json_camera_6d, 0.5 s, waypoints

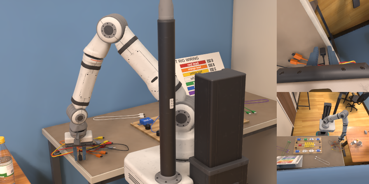R -247 276 1614, -2 86 51, -98 7 -16, 23. Base. Camera 1576, -3 -96 -29
{"arm": {"position": [-0.247, 0.276, 1.614], "rotation": [0.174, 0.506, -0.845, -0.985, 0.070, -0.161], "gripper": 0.023}, "base": [0.000, 0.000, 0.000]}

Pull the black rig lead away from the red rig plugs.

{"arm": {"position": [-0.247, 0.277, 1.621], "rotation": [0.141, 0.185, -0.973, -0.986, 0.112, -0.122], "gripper": 0.023}, "base": [0.000, 0.000, 0.000]}
